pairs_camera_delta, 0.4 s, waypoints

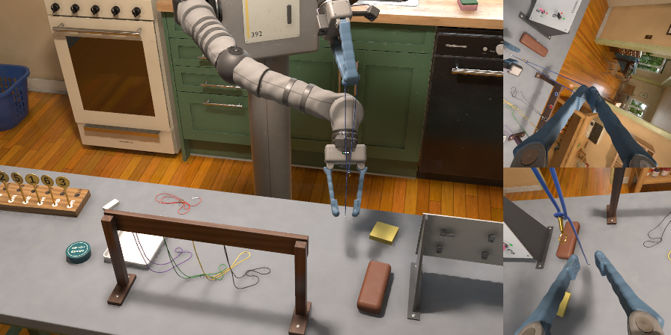R 230 105 1526, -2 99 -16, -100 0 8, 30. L 209 -189 1318, 18 94 -29, 7 -31 -95, 0. Camera 1965, -5 -80 -60

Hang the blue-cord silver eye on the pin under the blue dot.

R: position x=-1 y=+1 z=-1 rotation rx=-1.3 ry=-21.4 rz=-15.7 | L: position x=-1 y=+0 z=+0
